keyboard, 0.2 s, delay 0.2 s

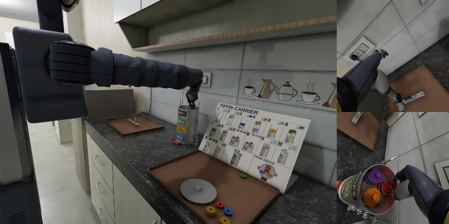R 158 209 1036, 25 96 7, -26 0 97, 7, tips 13 32 124, 17 62 126, 7 46 62, -10 43 56, -22 41 51. L -198 108 1243, 14 98 10, -79 17 -59, 96, tips 15 37 106, 21 -130 107, 4 -131 108, -13 -131 105, -30 -124 84. Base. Camera 426, 1 23 97, 100 -4 0

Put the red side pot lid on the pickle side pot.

R> f5 x7
